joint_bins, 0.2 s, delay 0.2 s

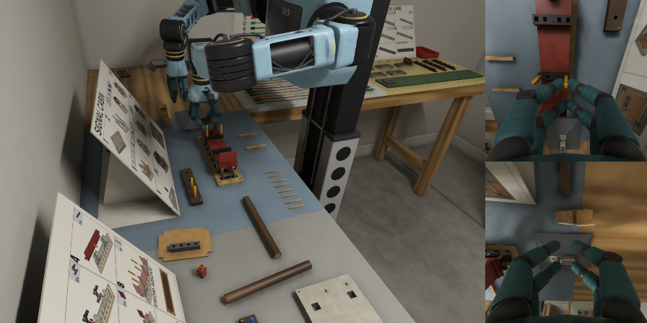R joints 72 68 -87 127 -104 83 -33, 371 -238 100, -1 0 -100, 3 -100 0, 15, tips 19 -16 131, 19 16 131, -19 15 131, -19 -16 131. L joints 85 10 -102 107 -97 81 98, 328 -34 93, -2 4 -100, 100 1 -2, 0, tips 19 8 131, 19 -9 131, -19 -4 131, -19 8 130. Torso joints 766. Base. Camera 545 839 588, -30 -76 -58, -94 34 4

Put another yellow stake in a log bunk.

128 128 128 128 128 128 128 36 128 128 128 128 128 128 128 128 128 128 128 128 127 127 127 127 127 127 128 0 128 128 128 128 128 128 128 128 128 128 128 128 128 128 128 128
